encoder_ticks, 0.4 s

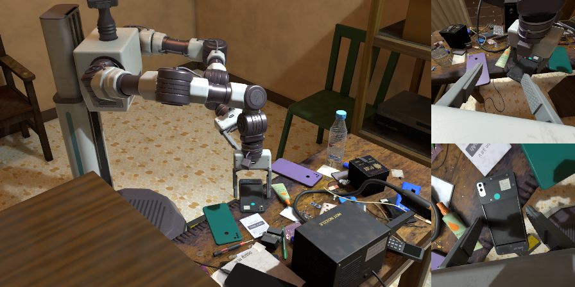R joints 110 38 -129 70 -77 10 26, 578 -442 12, 2 -24 -97, -100 -5 0, 90. L joints 85 -4 -94 89 -23 -40 -93, 572 -296 101, 58 -71 -40, -81 -52 -26, 80. Torso joints 537. Camera 564 -1512 874, -7 84 -53, 100 7 -3
3301,2485,582,2845,1174,2167,2341,90,3016,2007,982,3055,1783,1595,994,80,537

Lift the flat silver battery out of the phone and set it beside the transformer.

3299,2479,580,2840,1171,2171,2339,63,3016,2007,982,3056,1783,1594,994,80,537
